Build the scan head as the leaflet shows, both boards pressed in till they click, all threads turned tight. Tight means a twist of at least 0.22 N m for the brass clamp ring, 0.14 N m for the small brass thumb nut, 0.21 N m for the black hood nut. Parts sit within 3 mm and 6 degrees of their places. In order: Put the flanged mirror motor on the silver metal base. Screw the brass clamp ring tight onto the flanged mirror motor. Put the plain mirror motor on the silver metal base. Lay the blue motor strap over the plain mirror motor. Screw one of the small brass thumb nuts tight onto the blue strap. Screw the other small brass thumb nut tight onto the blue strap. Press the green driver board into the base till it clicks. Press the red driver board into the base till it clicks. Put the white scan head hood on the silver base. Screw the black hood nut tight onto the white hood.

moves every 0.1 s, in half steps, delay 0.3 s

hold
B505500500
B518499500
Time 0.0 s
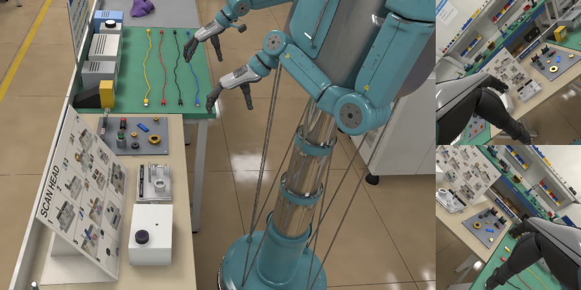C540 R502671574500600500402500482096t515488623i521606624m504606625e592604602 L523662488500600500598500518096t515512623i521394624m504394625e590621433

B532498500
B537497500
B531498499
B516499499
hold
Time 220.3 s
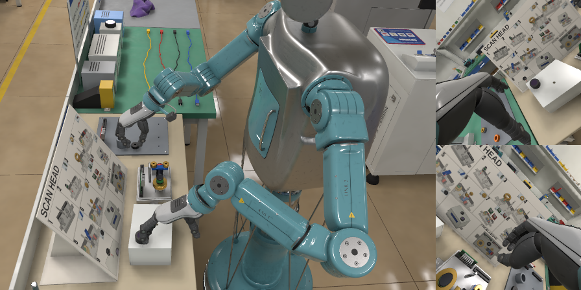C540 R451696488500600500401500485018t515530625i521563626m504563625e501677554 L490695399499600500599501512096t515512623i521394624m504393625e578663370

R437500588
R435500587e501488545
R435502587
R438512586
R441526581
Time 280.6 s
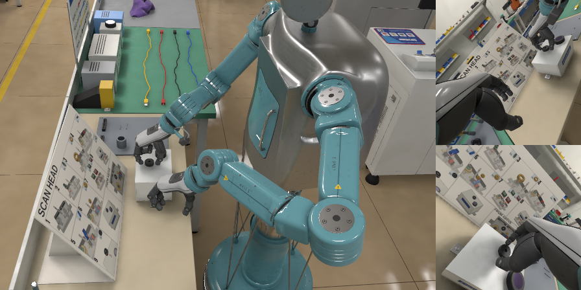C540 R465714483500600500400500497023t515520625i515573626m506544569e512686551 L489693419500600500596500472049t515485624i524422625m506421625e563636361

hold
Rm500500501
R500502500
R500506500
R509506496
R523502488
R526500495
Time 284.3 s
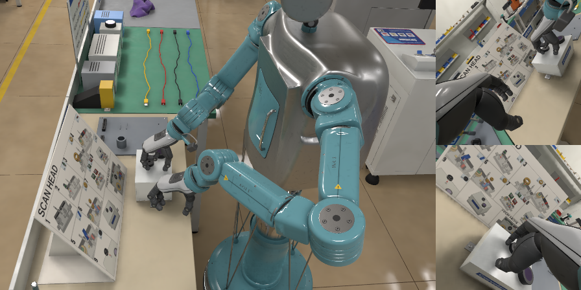C540 R470715479500600500400500497023t515520625i515572625m506543574e514687548 L489693419500600500596500472049t515485624i524422625m506421625e563636361

R523502531
R538502518i499491499
R549502504i500487499
R544502482i502485499
R526500457i503485499
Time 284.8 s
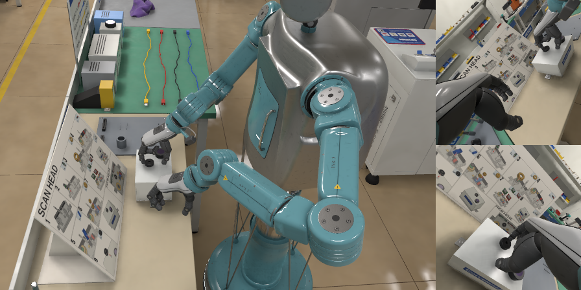C540 R471714486499600500400499497028t515520625i514583626m506543574e516688555 L489693420500600500596500472049t515485624i524422625m506421625e563636361

R500502451
R479500461i500502500
R469500479i499505501
R466498494i499505501
R473500507e485492510
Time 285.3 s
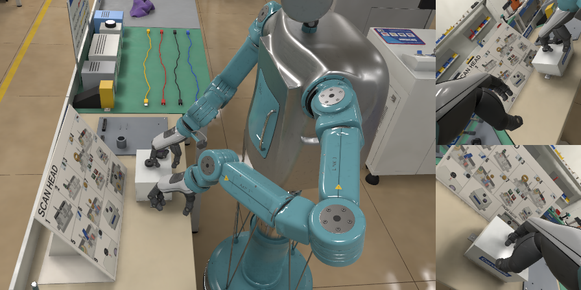C540 R476715479500600500400500497020t515520625i516567625m506543574e517689547 L489693419500600500596500472049t515485624i524422625m506421625e563636361

R480500521e489494522
R491500530i500501500e497500528
R498500534
R510502534i499498499
R525502529i499494499
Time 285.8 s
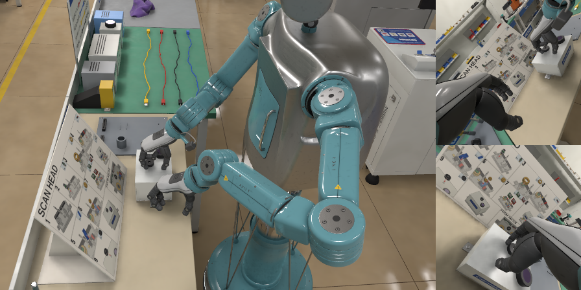C540 R469715479500600500400500496023t515520625i516573626m506543574e514687549 L489693419500600500596500472049t515485624i524422625m506421625e563635361

R538502518i500490499
R546502505i501486499
R541500483i502485499
R528500458i503485499
R502502450i502494499
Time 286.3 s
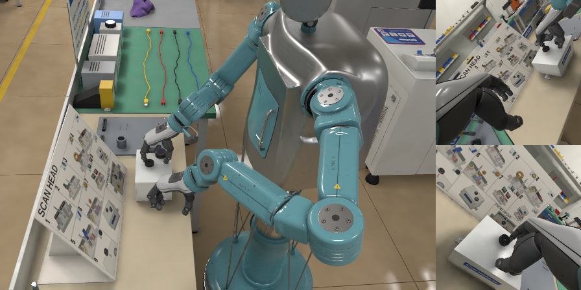C540 R473715487500600500400500498028t515520625i513582625m506543574e517689555 L489693420500600500596500472049t515485624i524422625m506421625e563636361

R480500460i500502500
R467498478i499506501
R465500495
R473500509
R482500522e489494522
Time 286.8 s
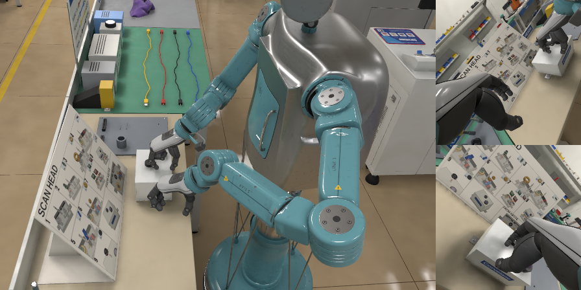C540 R475715478500600500400500497021t515520625i516569625m506543574e516688546 L489693419500600500596500472049t515485624i524422625m506421625e563636361

R491500527
R496500533
R502502532
hold
Ri499492499
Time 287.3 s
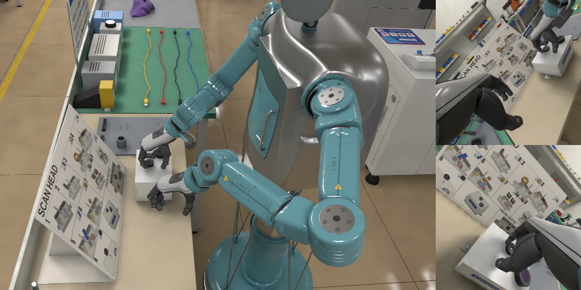C540 R469714481500600500400500496025t515520625i516577626m506543574e514687551 L489693419500600500596500472049t515485624i524422625m506421625e563635361

Ri500491499
Ri501489499
Ri501489499
R513500506i501488499
R526502511i501487498
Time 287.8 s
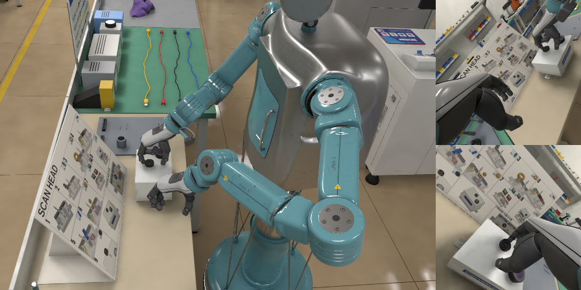C540 R469715484500600500400500497026t515520625i514579626m506543574e515687552 L489693419500600500596500472049t515485624i524422625m506421625e563635361

R540502511i502485498
R550502502i503484498
R543500479i503484498
R525500459i502492499
R498500457i500505501
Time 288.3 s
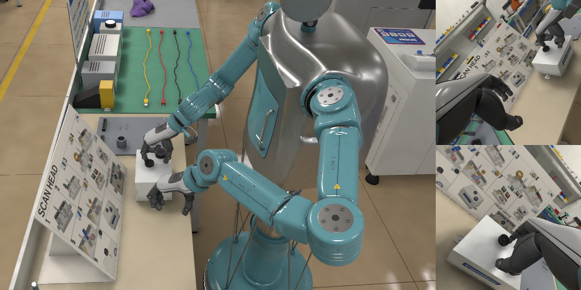C540 R473715487500600501400500498025t515520625i513577625m506543574e518689555 L489693420500600500596500472049t515485624i524422625m506421625e563635361

R478500463i499509502
R467500478
R466500494
R473500509e485492510
R482500522
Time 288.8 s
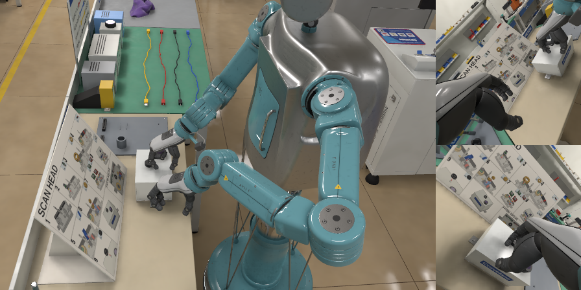C540 R475715478500600500400500497022t515520625i516571625m506543574e516688546 L489693419500600500596500472049t515485624i524422625m506421625e563635361

R491498527
R496500533
R508502537i498500499
R523504535i498496499
R537502520i498491499
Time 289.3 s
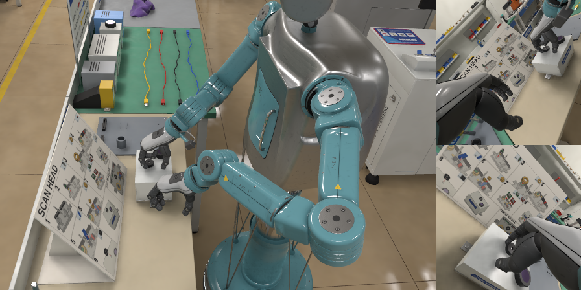C540 R469714480500600499400500496024t515520625i517575626m506543574e515687550 L489693419500600500596500472049t515485624i524422625m506421625e563635361

R546502505i500487499
R538490495501496498500i502484499
R519470488498488499500i503483498
R487466487498468499500
R458484488501442498500i500502501e455470540
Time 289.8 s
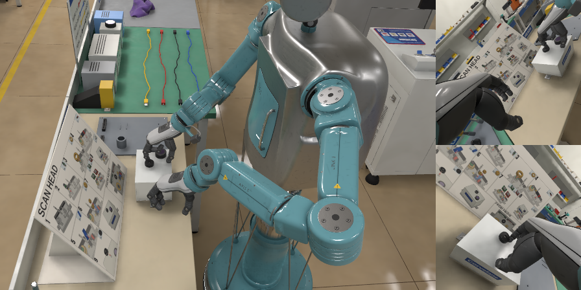C540 R475715487500600500400500498027t515520625i513581626m506543574e518689555 L489693420500600500596500472049t515485624i524422625m506421625e563635361

R448498489500430500500i500505502e450462552
R450500490500434500500i500505501
R465498493498452499500
R484498495497478501500
hold
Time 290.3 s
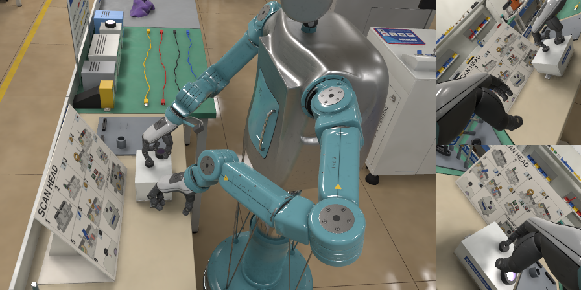C540 R468710483500600501410500456022t515520625i515572626m506543574e508682562 L489693420500600500596500472049t515485624i524422625m506421625e563636361

hold
hold
hold
Rt500499500i500502501m500500501
Rt500491501i501511502m499502513
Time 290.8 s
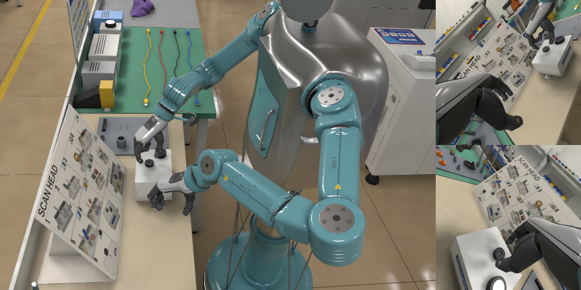C540 R465710483500600500418500443023t515520625i515573625m506543574e507681564 L489693419500600500596500472049t515485624i524422625m506421625e563636361

Rt500480501i502519501m498513534
Rt500473499i506525499m499542546
Rt501477497i506521497m500554534
Ri506512497m502547515
Rm502526502
hold
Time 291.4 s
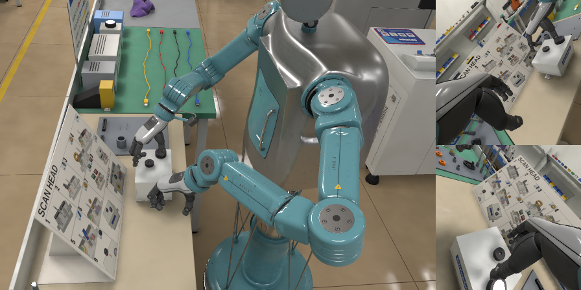C540 R465710483500600500418500443082t515494625i521601626m505580623e507681564 L489693419500600500596500472049t515485624i524422625m506421625e563636361

hold
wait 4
Rt500509501i500498500m500496500
R498502499501500498500i500498500m500495500
Rt499508501i500499499m500495500
Rt499506500i501502498m500495500
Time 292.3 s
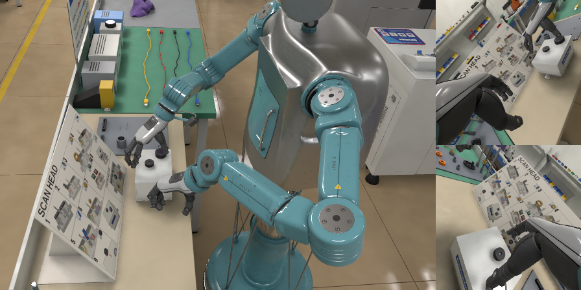C540 R465710483500600500418500443096t516490624i523600626m506605625e507681564 L489693419500600500596500472049t515485624i524422625m506421625e563636361

Rt500506500i501504498m500495500
Rt500505500m500495500
Rt500506500i500509498m500495500
Rt500506500m500495500
Rt500505500m500495500
